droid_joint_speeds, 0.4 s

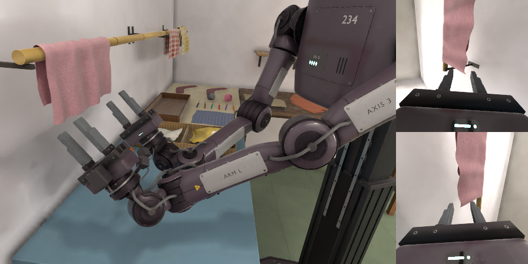R joints 20 -4 -26 57 70 50 -68, 618 -198 338, 59 -31 74, -66 34 67, 40. L joints 44 -14 -32 18 41 70 -45, 706 -2 340, 59 -31 74, 65 -35 -67, 41. Torso joints 826. Base. Camera 632 488 547, -31 -86 -40, -95 32 6

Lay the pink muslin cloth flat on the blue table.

[0.06, 0.10, -0.08, 0.12, -0.07, -0.17, -0.10, 0.64, 0.02, 0.04, -0.05, 0.15, -0.14, -0.16, -0.12, 0.63, -0.001, 0.000, 0.000, 0.000]
